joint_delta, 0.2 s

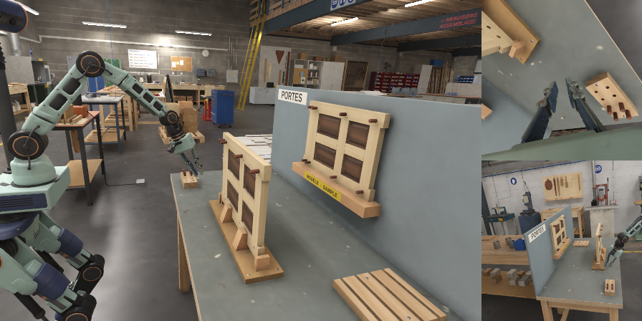R joints -9 33 2 99 -19 23 -35, 654 86 120, 44 -3 -90, -79 47 -40, 22. Torso joints 324. Base. Camera 463 -1147 564, 30 91 -30, 95 -30 4

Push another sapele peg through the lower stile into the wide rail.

R457536522404545640549500 B500500500
